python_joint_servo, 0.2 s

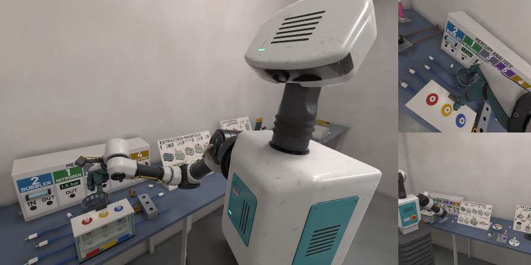R joints 6 44 122 16 -101 72, 424 -433 211, 12 10 -99, 54 -84 -2, 77, tips 15 2 125, 24 92 126, 7 95 126, -10 40 66, -22 39 60. Torso joints 441. Base. Camera 246 242 685, -29 -90 -33, -96 29 7
arm.servo_j([0.103, 0.761, 2.132, 0.275, -1.764, 1.265])
arm.gripper.move(0.077)
arm.move_thumb(0.015, 0.002, 0.125)
arm.move_index(0.024, 0.092, 0.126)
arm.move_middle(0.007, 0.095, 0.126)
arm.move_ring(-0.010, 0.040, 0.066)
arm.move_little(-0.022, 0.039, 0.060)
torso.move(0.441)
base.move(0.000, 0.000, 0.000)

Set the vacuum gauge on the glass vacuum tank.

arm.servo_j([0.150, 0.908, 2.005, 0.469, -1.658, 1.112])
arm.gripper.move(0.066)
arm.move_thumb(0.015, 0.003, 0.125)
arm.move_index(0.024, 0.083, 0.126)
arm.move_middle(0.007, 0.083, 0.126)
arm.move_little(-0.021, 0.039, 0.060)
